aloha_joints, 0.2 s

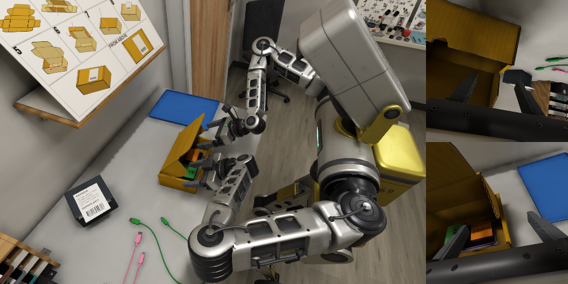R joints 99 31 -122 131 -159 84 120, 459 -102 103, 84 0 -55, -2 -100 -4, 110. L joints 88 31 -111 129 -161 91 112, 458 87 104, 84 1 -54, -4 100 -4, 70. Torso joints 384. Base. Camera 301 491 770, 14 -64 -75, -96 -26 5
[1.544, 0.535, -1.945, 2.253, -2.811, 1.585, 1.963, 0.63, 1.723, 0.533, -2.133, 2.279, -2.772, 1.473, 2.095, 1.00, 0.384, 0.000, 0.000, 0.000]

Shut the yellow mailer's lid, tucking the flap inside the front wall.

[1.587, 0.567, -1.848, 2.312, -2.581, 1.589, 1.903, 0.63, 1.784, 0.582, -2.056, 2.343, -2.556, 1.443, 2.020, 1.00, 0.384, 0.000, 0.000, 0.000]
